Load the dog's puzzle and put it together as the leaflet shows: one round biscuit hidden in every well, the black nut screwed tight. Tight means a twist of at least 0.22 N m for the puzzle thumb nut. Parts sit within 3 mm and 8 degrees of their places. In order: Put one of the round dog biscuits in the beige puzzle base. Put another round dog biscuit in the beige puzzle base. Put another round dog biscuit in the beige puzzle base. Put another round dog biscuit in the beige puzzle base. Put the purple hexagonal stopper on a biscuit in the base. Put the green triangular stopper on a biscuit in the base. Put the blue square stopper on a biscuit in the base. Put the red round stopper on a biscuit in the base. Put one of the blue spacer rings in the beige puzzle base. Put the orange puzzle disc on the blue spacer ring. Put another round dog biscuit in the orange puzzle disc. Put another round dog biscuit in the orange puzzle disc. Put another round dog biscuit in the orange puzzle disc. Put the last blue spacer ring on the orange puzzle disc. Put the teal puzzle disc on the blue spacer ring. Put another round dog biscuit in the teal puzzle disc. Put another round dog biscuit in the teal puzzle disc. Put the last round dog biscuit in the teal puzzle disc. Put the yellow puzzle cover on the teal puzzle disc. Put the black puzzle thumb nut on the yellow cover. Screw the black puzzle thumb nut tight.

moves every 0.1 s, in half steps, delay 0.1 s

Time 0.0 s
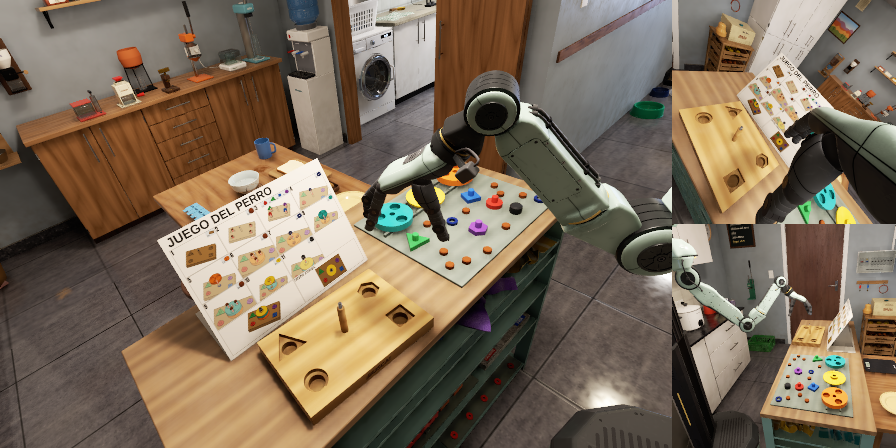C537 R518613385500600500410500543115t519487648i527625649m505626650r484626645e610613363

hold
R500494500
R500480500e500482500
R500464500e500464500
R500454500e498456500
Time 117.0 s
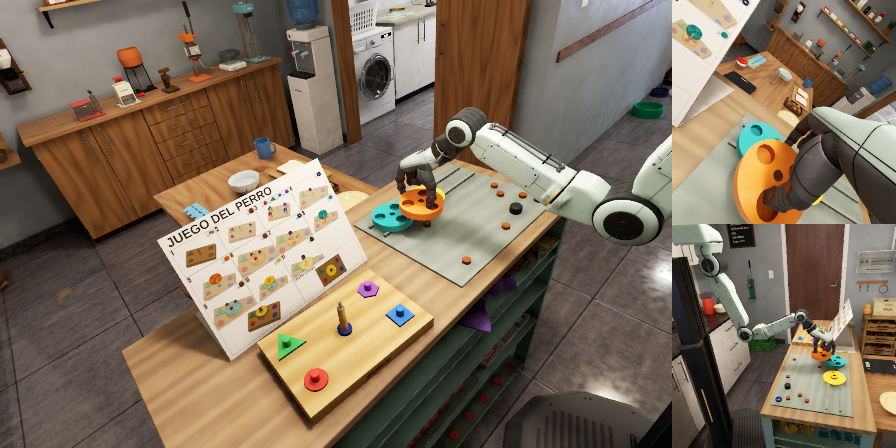C537 R537650464499600502438497578049t519510649i519603650m508554576r486552568e620618385

R429480390498500500500
R429480390498502500500
R429480390
R429480390
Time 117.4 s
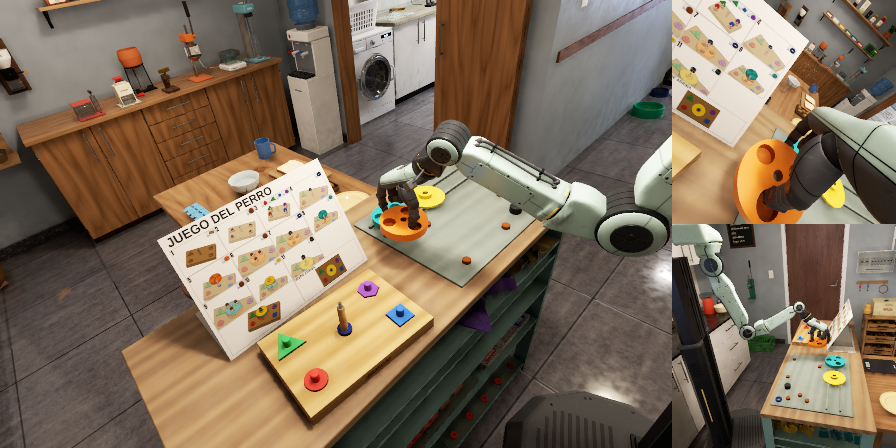C537 R519645437499600502439497579049t519510649i519603650m508554576r486552568e615618379

R431482390498500500500
R431482390
R431480390498500500500
R431480390
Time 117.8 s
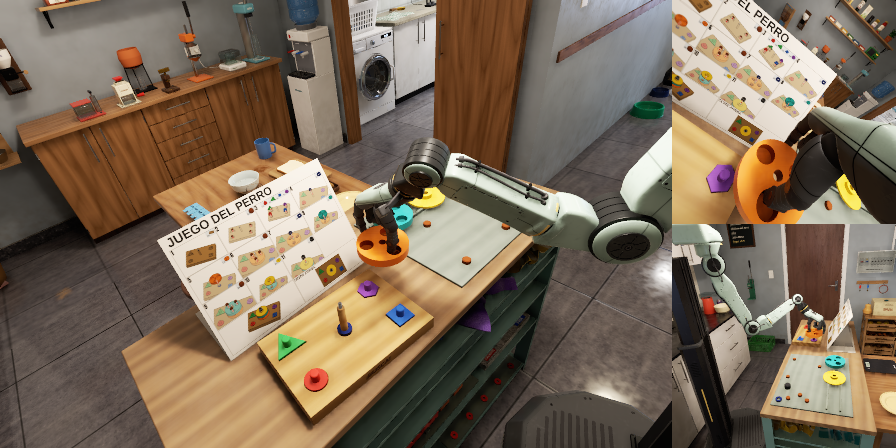C537 R506642416499600502439497579049t519510649i519603650m508554576r486552568e606616373

R431480390498502500500
R432482394
R435484399
R447494416
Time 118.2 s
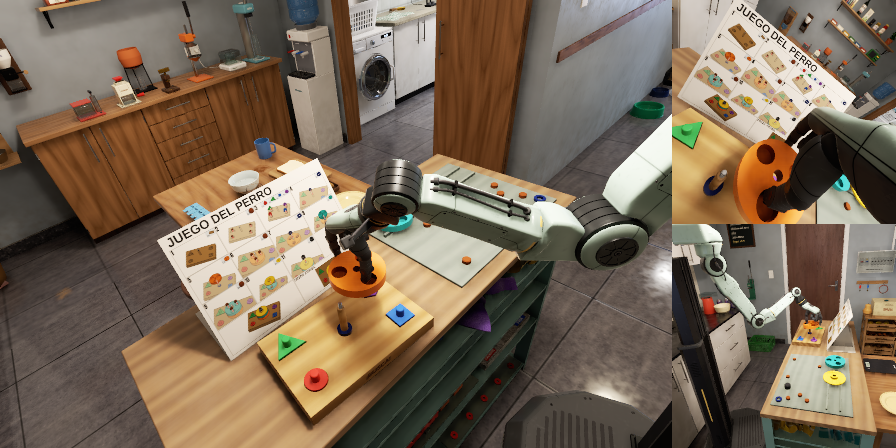C537 R491637392499600502440498580049t519510649i519603650m508554576r486552568e594610366

R459502435
R477510459498500500500
R490514481
R498508496
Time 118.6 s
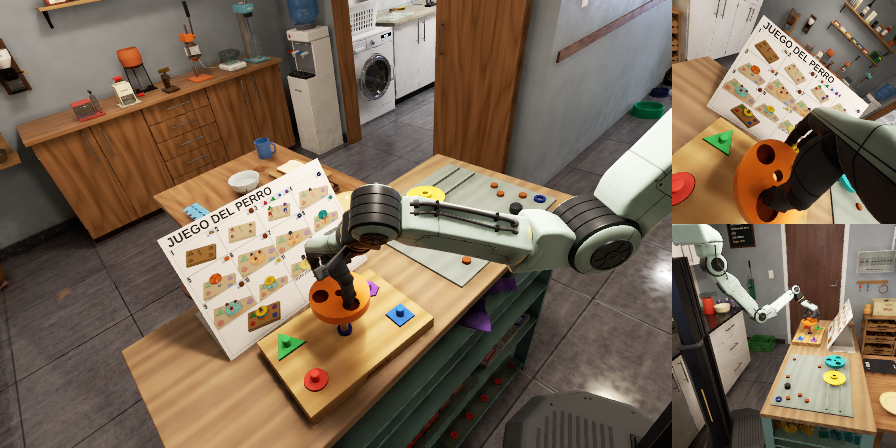C537 R481638377499600502440498580049t519510649i519603650m508554576r486552568e586606360

R500500500
hold
R500500500
hold
R500504502498500500500
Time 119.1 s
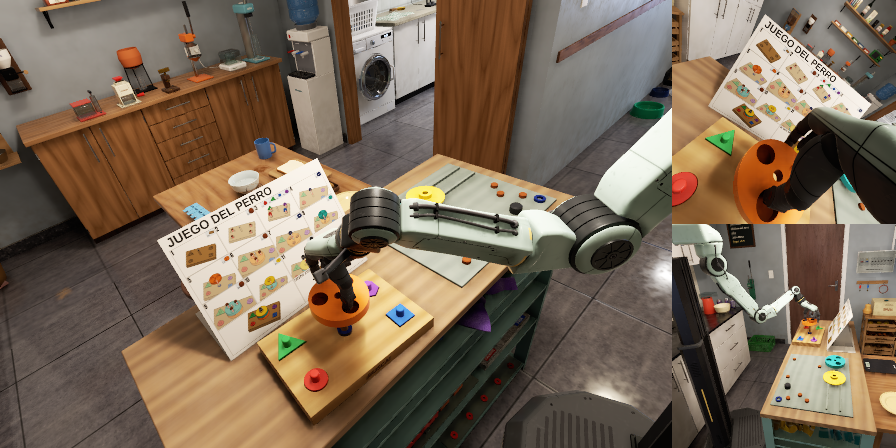C537 R481639376499600501440498580049t519510649i519603650m508554576r486552568e586606360

R499508506494498501500t500520498r500500499
R499510504
R500508502
R502508500
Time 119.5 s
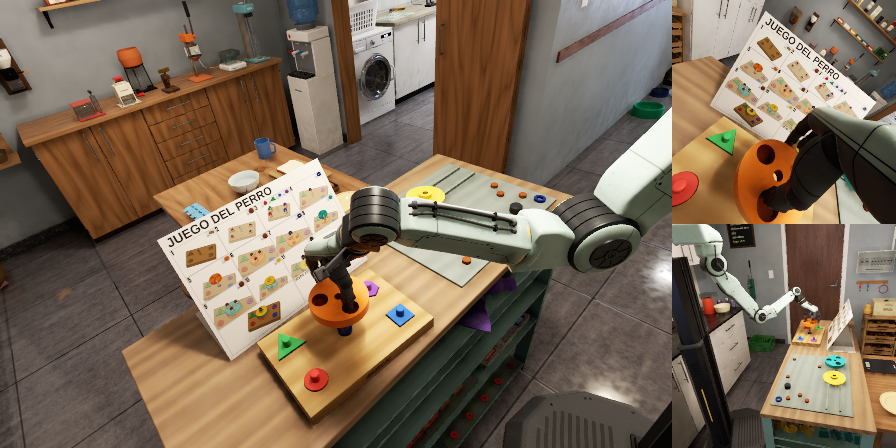C537 R480641377499600499440500580049t519510649i519603650m508554576r486552567e586606361

R502510500
R500510500
R500508500
R500508500
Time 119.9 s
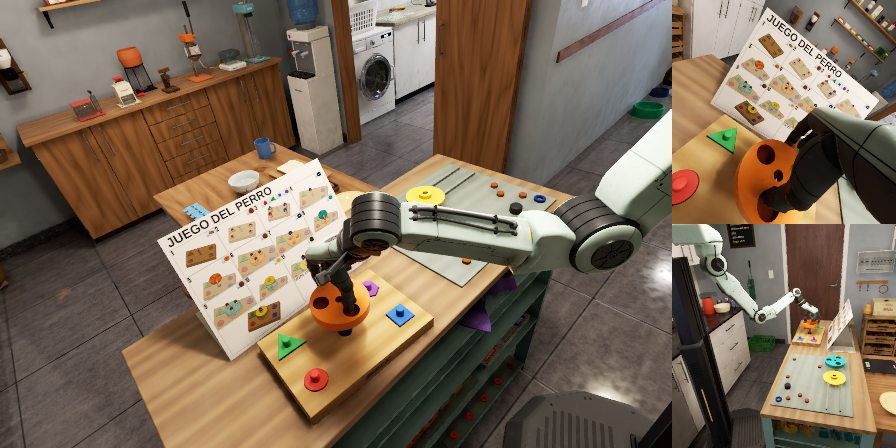C537 R480643377498600499439500580049t519510649i519603650m508554576r486552567e587606361

R500510500
R500510500
R502508500
R502508500
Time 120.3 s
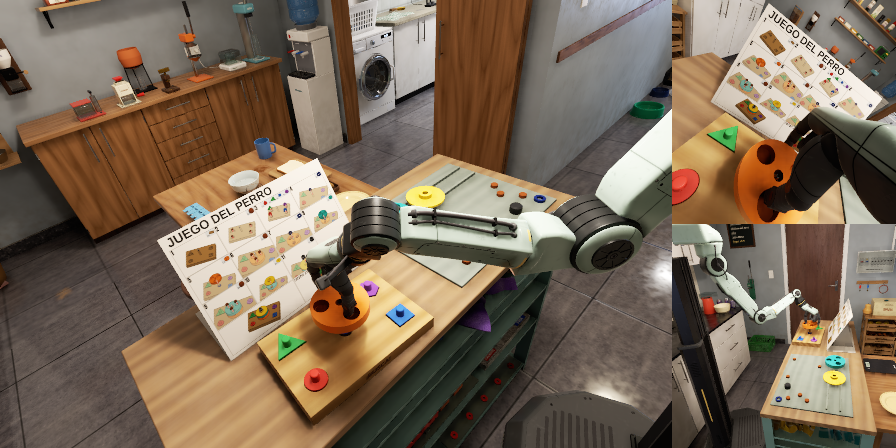C537 R480645377498600499439500580049t519510649i519603650m508554576r486552567e587607361

R500508500
R500506500
hold
hold
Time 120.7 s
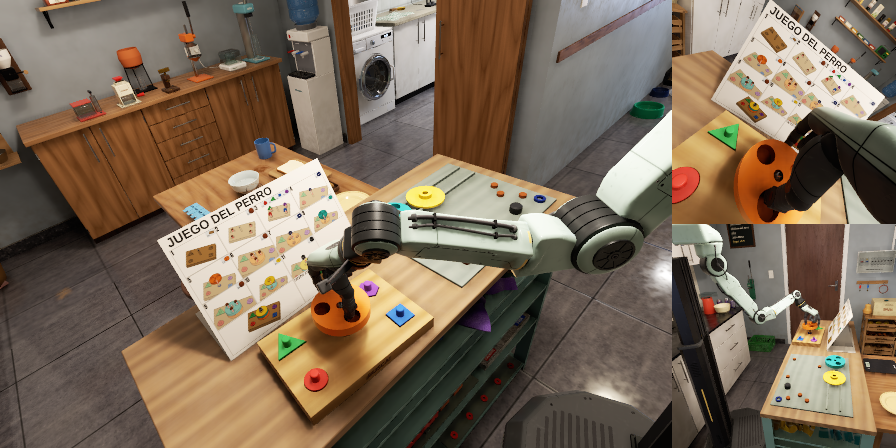C537 R480647377499600499439500580049t519510649i519603650m508554576r486552567e587607361

hold
R500508500
R500520502
R500530502
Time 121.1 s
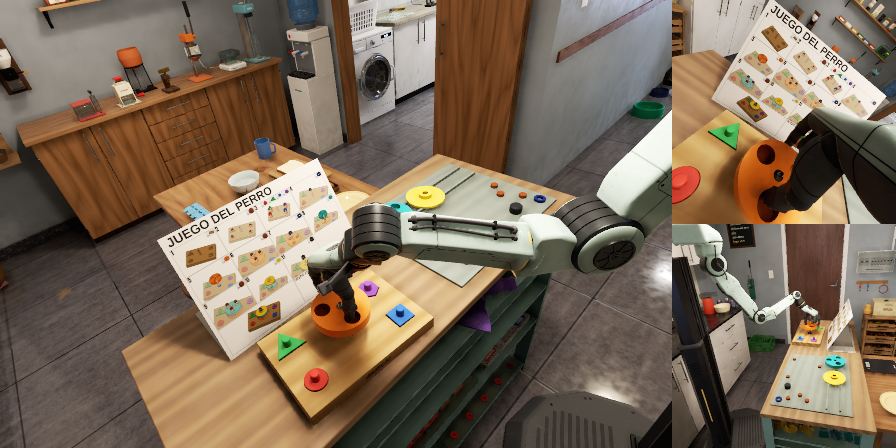C537 R480649377498600499439500580049t519510649i519603650m508554576r486552567e588607361

R500536500
R500538500
R502538500
R502528500
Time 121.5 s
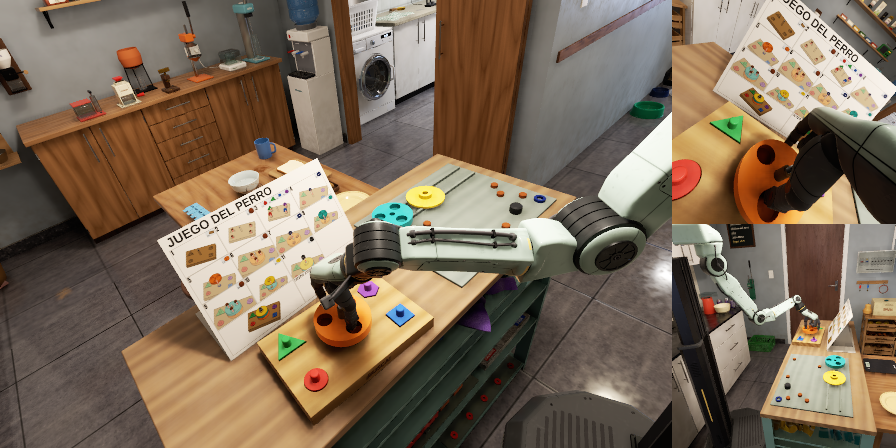C537 R480656377499600499439500580049t519510649i519603650m508554576r486552567e588607361

R500516500t501515500i501485500
R500508500t500505500i500495500
Rt500499500i500501500
hold
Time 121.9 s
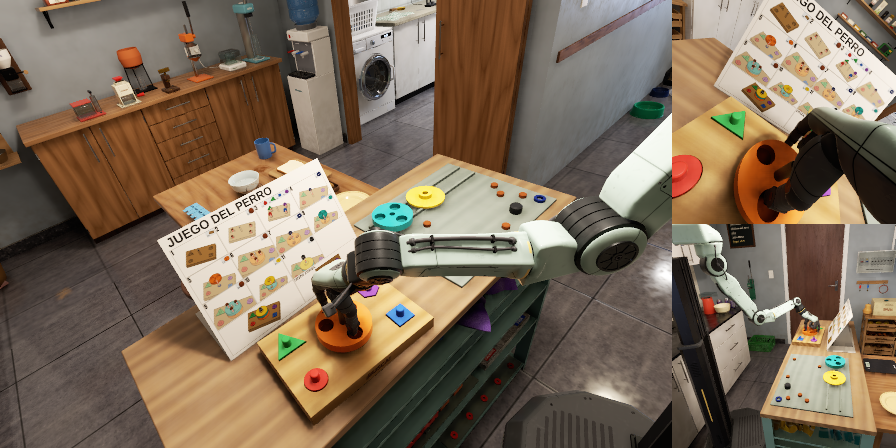C537 R480660377499600499439500580050t518509649i519604650m508554576r486552567e589608361

Rt500499500
Ri500501500
Rt500497500i500502500
Rt500494500i500505500m500499504r500498504
Rt500495500i500503500m500499507r500497507
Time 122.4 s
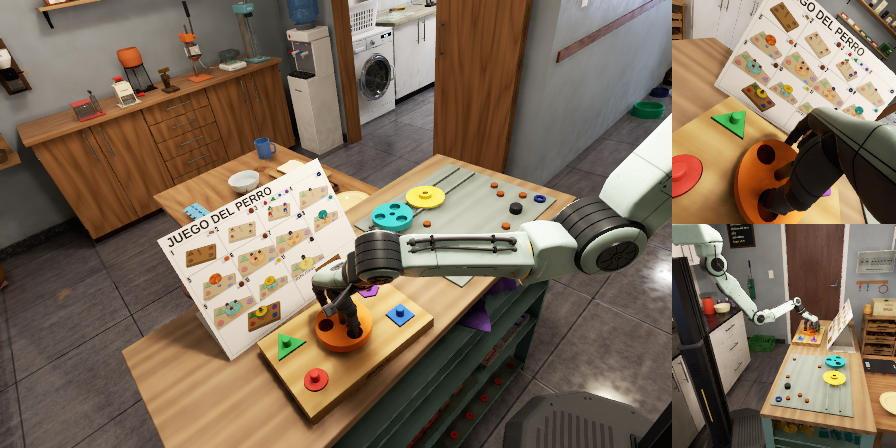C537 R480660377498600499439500580055t519506649i519607650m508554576r486552567e589608361

Rt501498500m500500507r500497508
Rm500500507r500499507
Rm500500507r500500505
Rr500500503
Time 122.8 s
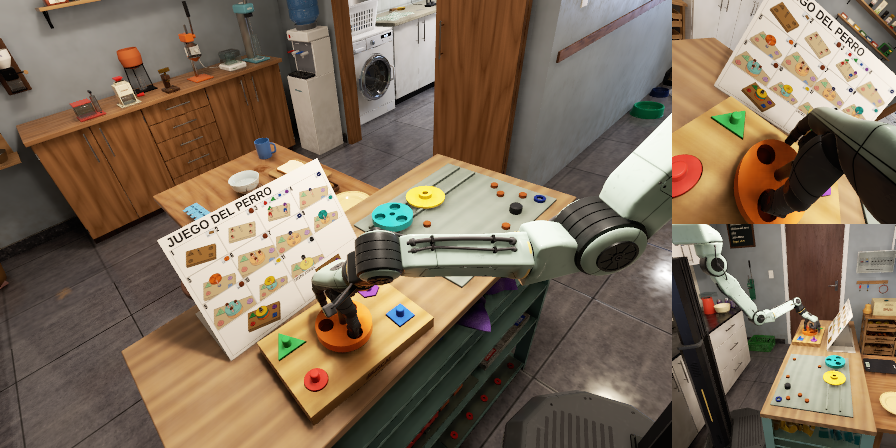C537 R480660377498600499439500580059t519503649i519609650m508553585r487548577e589608361

Rr500500502
Rm500500501
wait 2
R500482500
R500462500
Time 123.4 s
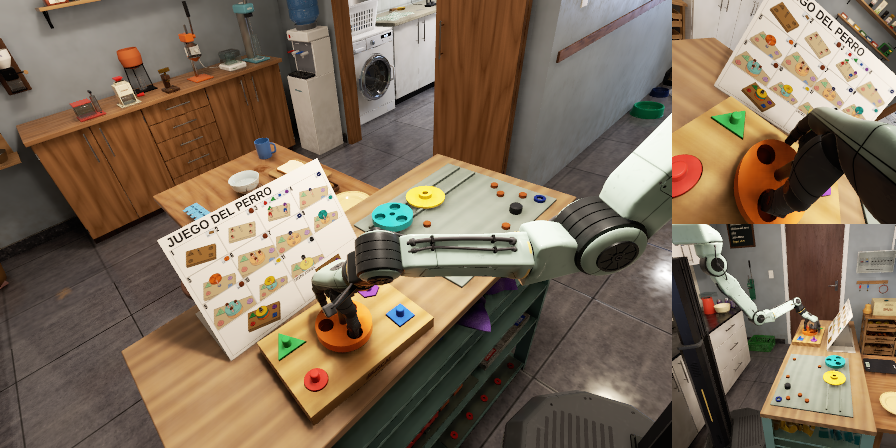C537 R480660377498600499439500580059t519503649i519609650m508553589r487548580e589608361

R502440500
R509426507t500502500i500498500
R541440533500504500500t500505500i500495500
R576468561500508500500t500508499i500492498
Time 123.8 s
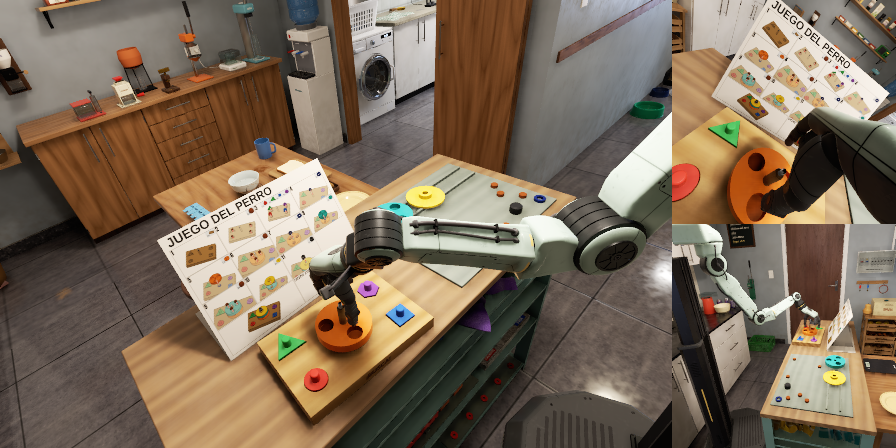C537 R481648378498600499439500580058t520503649i519609650m508553589r487548580e589608361

R598494576498510500500t500509494i500490492
R605508579498510500500t501510487i502490487
R605516579498510500500t502510483i503491484
R603520580500510500500i502492489
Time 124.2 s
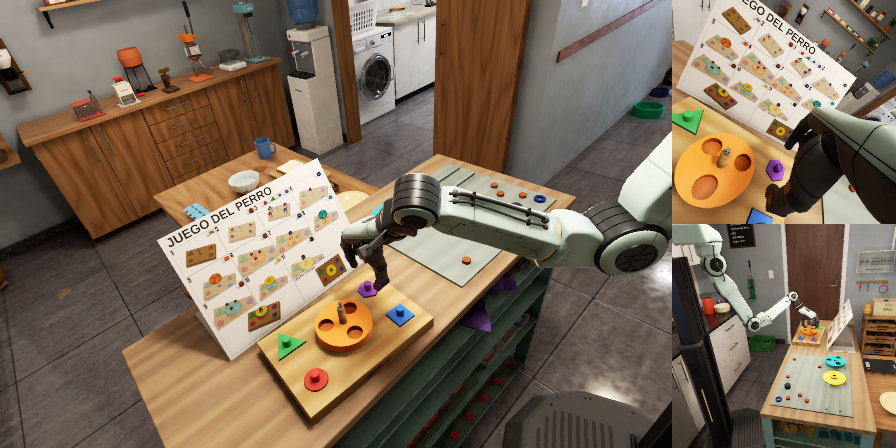C537 R500644392496600498445500583039t520516642i520595641m508553589r487548580e604615366

R603520580500510500500t501506493i501492495
R605518579500510500500t500506497i500497499
R603518580500510500500i500496500
R603518580500512500500t500506500i500496500
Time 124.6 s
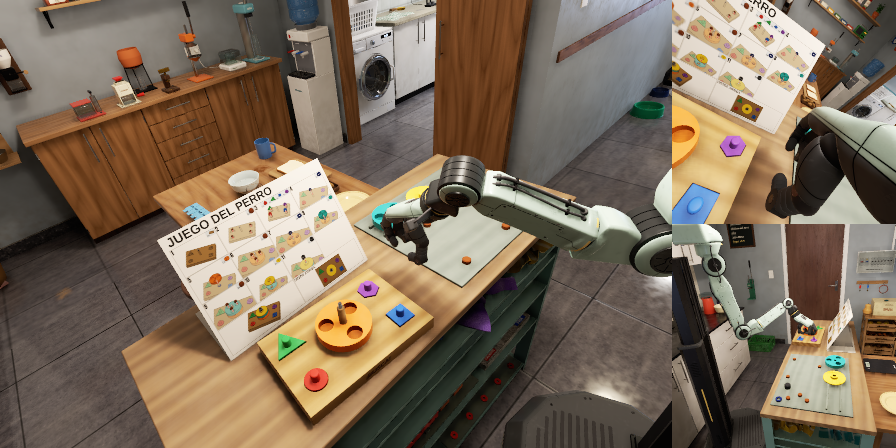C537 R523648409495600497451500587025t522525629i522585631m508553589r487548580e623621368

R603516578500512500500t500498500i501496499
R600516576500510500500t501504498i501492497m500500497r500500498
R601516578500510502500t500501500i500499500m500500501r500500501
R603518578500510502500t500503500m500500501r500500501
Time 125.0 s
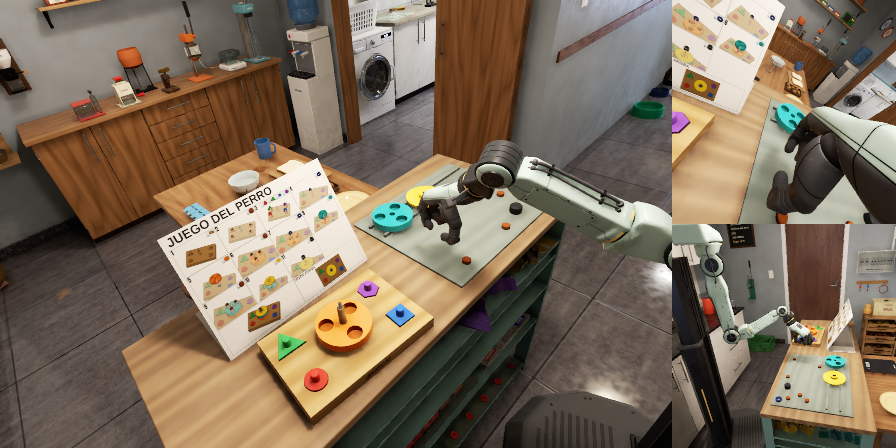C537 R543651424494600497457500590021t522527629i523581630m508553589r487548579e638622366

R598516574502510500500t500501500i500500501m500500501r501500500
R594516573502510500500t500501500i500501500r500499500
R592516571500510500500r499500500
R592514571500510500500r499500500
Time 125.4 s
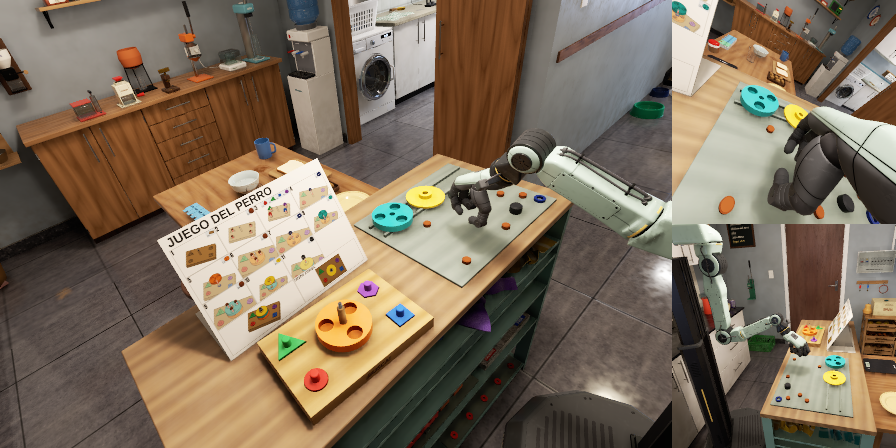C537 R567655443492600496464501593016t522531628i523580630m508552589r487548579e646622360

R592514571502510500500
R592516573502510500500
R594516573502510500500
R596516572500510500500
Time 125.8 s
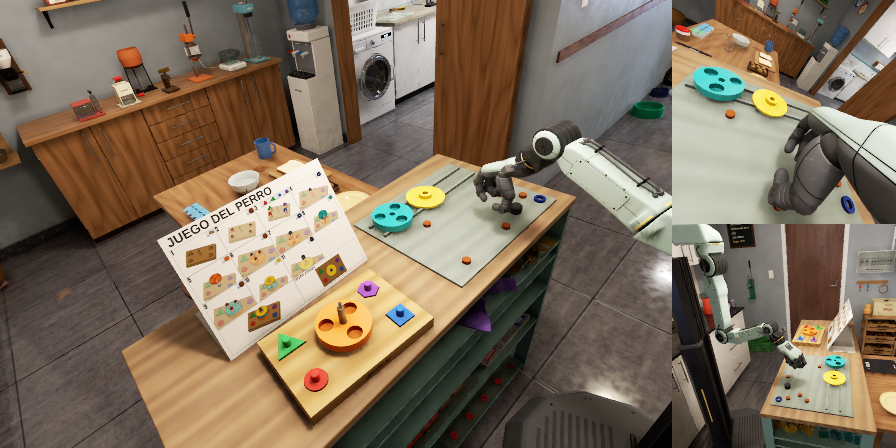C537 R587658458490599496471501596017t522531628i523581630m508552589r486548580e645622358

R596516574500510500500
R594514577502510500500
R590514571502510500500
R574516557500508500500
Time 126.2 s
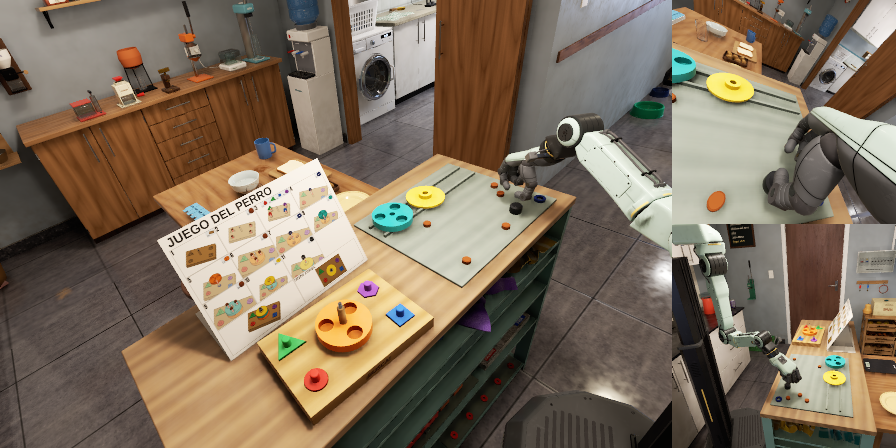C537 R606661472488599496477501597017t522531628i523581630m508552589r486548579e642622365

R554516542500506500500
R532514526
R516510512
hold
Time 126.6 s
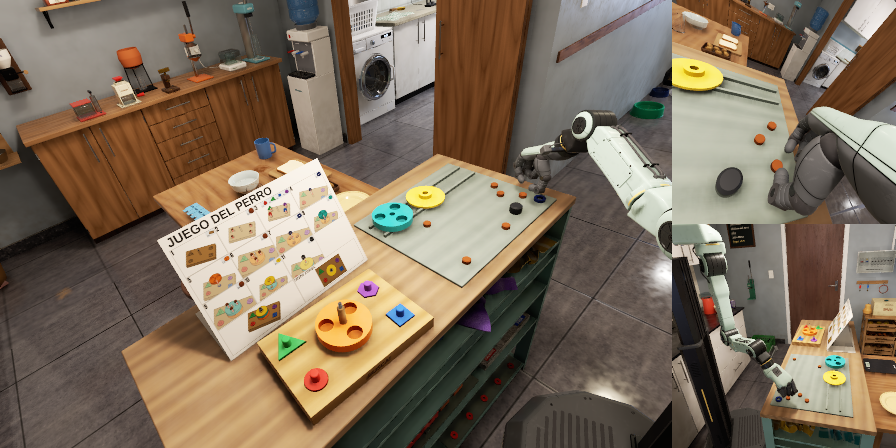C537 R621665484487599497482501598017t522531628i523581630m508552589r486548579e642622372

R500500502
hold
hold
R493510507t500502500i500498500
R489520511
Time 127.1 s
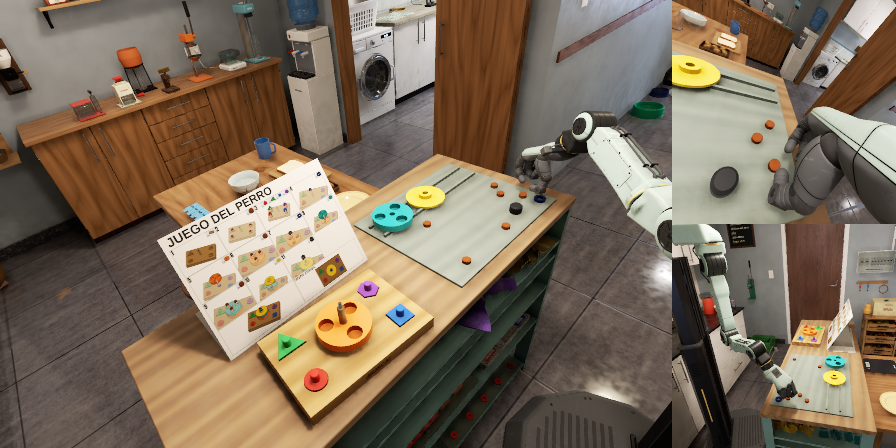C537 R622666484488599497482500598017t522531628i523581630m508552589r486548579e642622372

R493528509m500500497r501501497
R496532502t500502500i500498500m500500501r501500500
R500528498t500504500i501495500r500500501
R500518498m500500502
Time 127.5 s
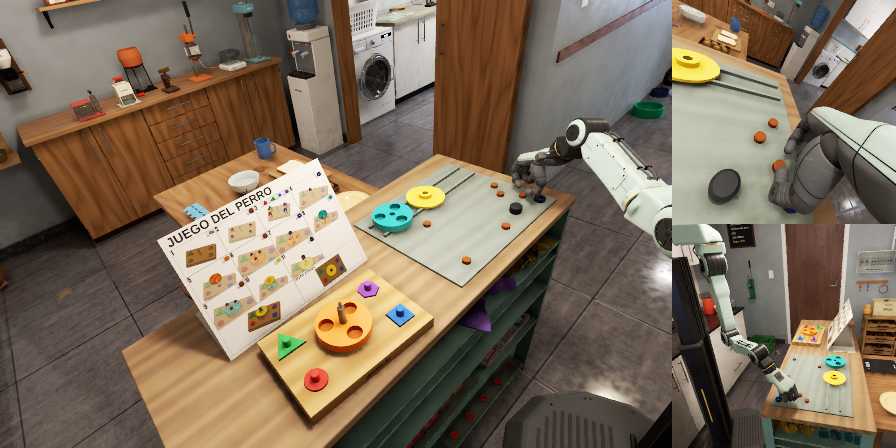C537 R620671486488599497482501598013t522533629i523579630m508552588r487549578e641622373

R500506500t500503500i501495500
Rt500502500i500495500
Rt500502500i500495500
Rt500499499i500499499m500500499
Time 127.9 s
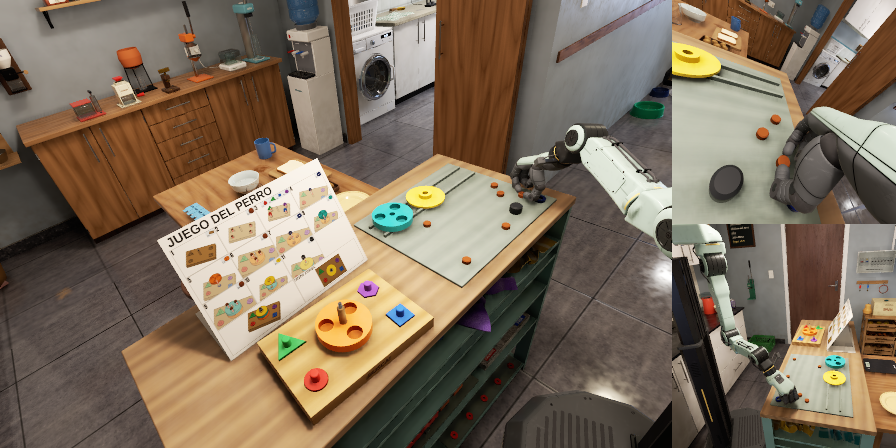C537 R620674486488599497482500598007t522537629i524574630m508552590r486549579e641622373

Rt500500499m500500497r500500497
Rt500503499i500498499m500500496
Rm500500496r500500496
Rm500500496r500501497
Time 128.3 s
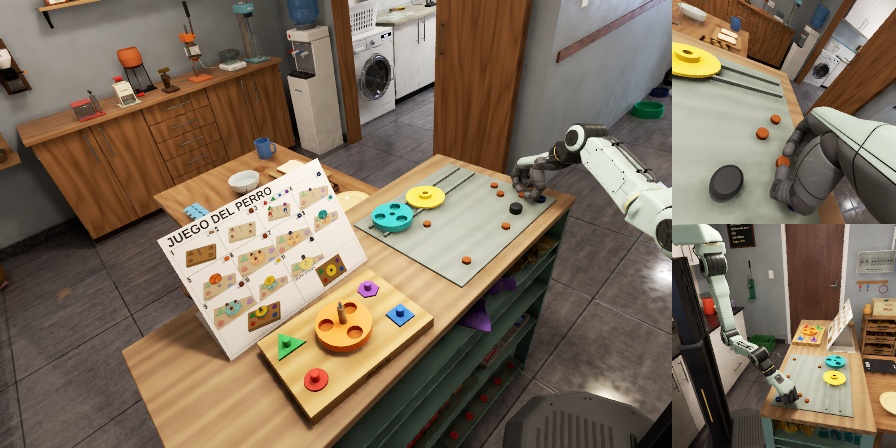C537 R620674486488599497482500598007t522537628i524572630m508552587r486549577e641622373

Rr500501497
Rt500502499
R500500500
R498486498
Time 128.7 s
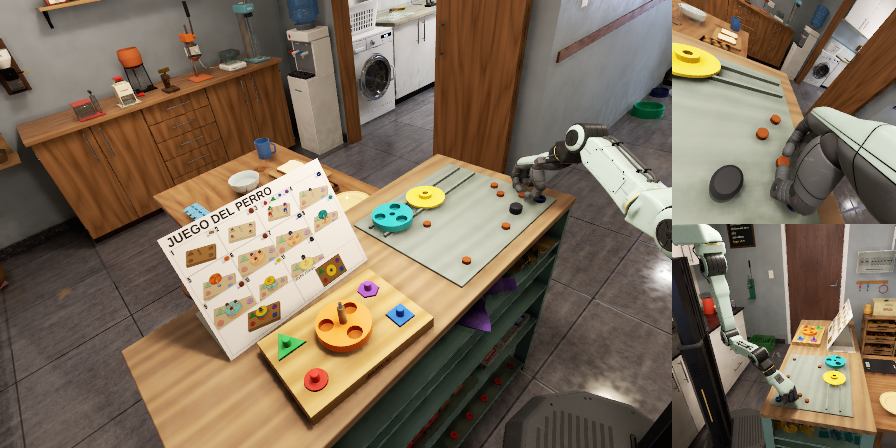C537 R620673486488599497482500598006t522537629i524572630m508552583r486550573e641622373

R491470493
R471462479502494500500
R449462460500488500500
R426468441500484500500
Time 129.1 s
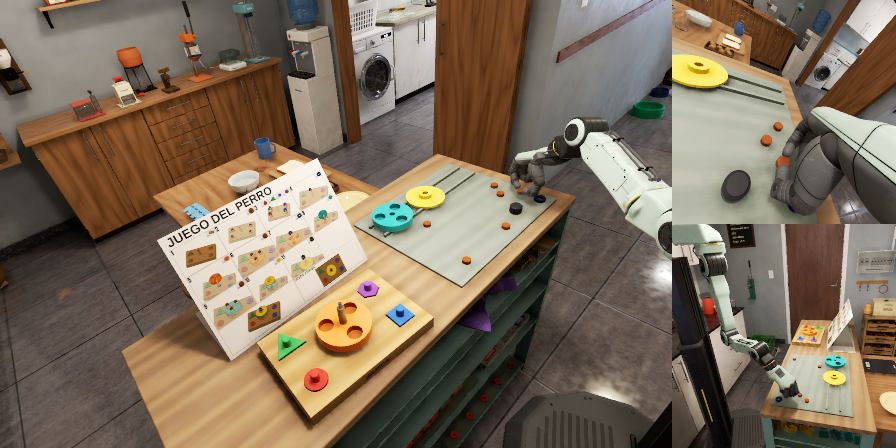C537 R616667483488599498479500598006t522537628i524572631m508552583r486550573e641622371

R410478429500480500500
R404486424498478502500
R402492424498478502500
R402494424498478502500
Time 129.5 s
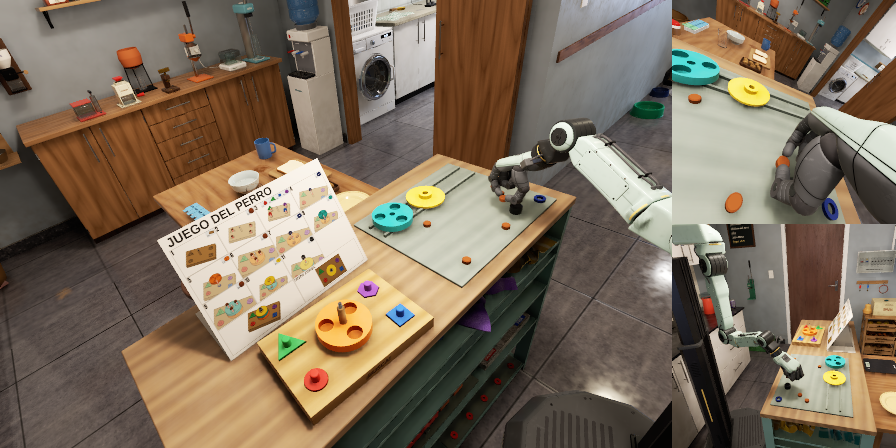C537 R596663467489599496465500594006t522537628i524572631m508552583r486550573e642622363

R401492422498478502500
R399492422498478502500
R399494422498478502500
R401494422498478502500
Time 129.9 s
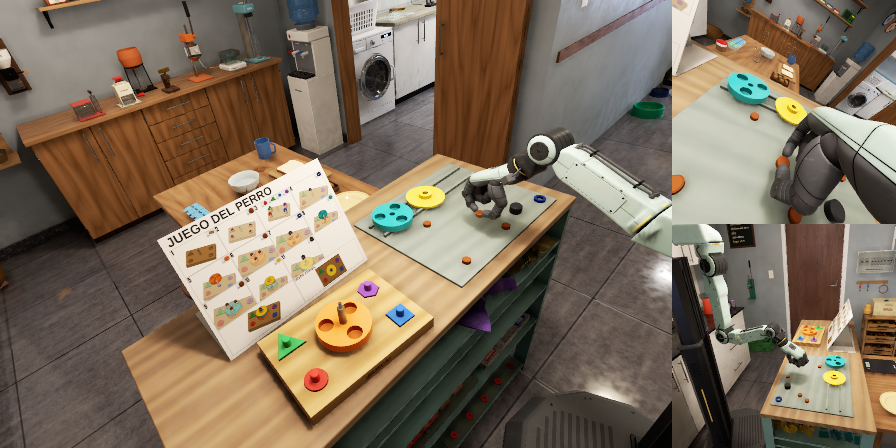C537 R575661450490599494450500587006t522537628i524572631m508552583r486550573e645622359

R401492422498478502500
R400492424498478502500
R400492424498478502500
R399492422498478502500
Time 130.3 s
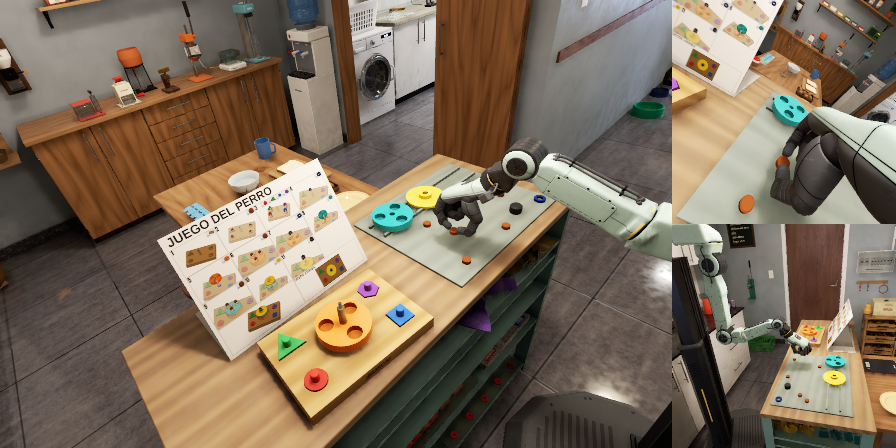C537 R556660436491599493439500579006t522537628i524572631m508552583r486550573e644622361

R399492422498478502500
R399492422498478502500
R399492422498478502500
R399492422498476502500
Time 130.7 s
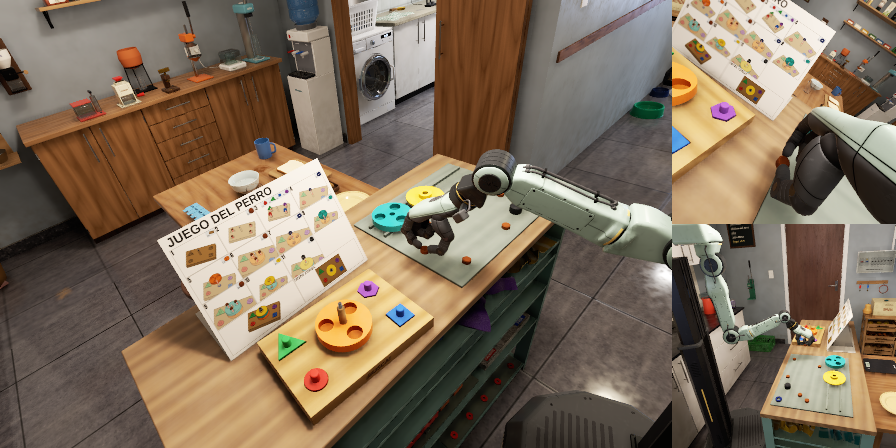C537 R531658417492599492425500567006t522537628i524572631m508552583r486550573e637622367

R400492424498478502500
R400492424498478500500
R399492422498478500500
R402490424498478502500
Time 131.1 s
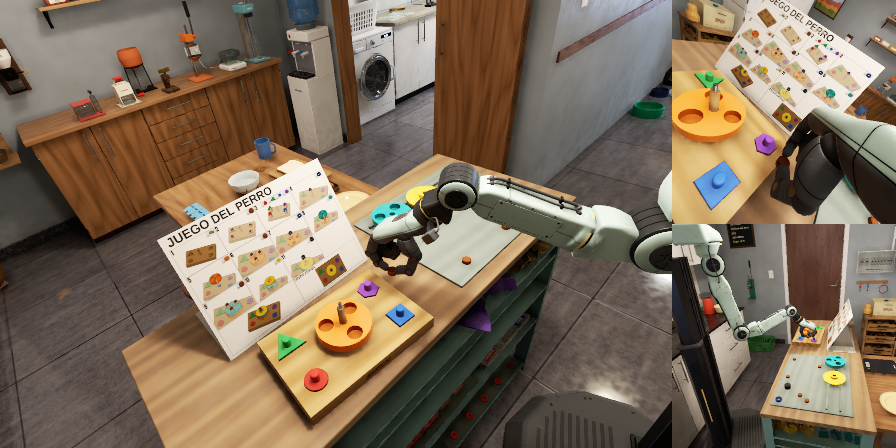C537 R512656402494599490416500555006t522537628i524572631m508552583r486550573e623621370

R406492429498480502500
R422496439498484502500
R437498452498486502500
R460504469
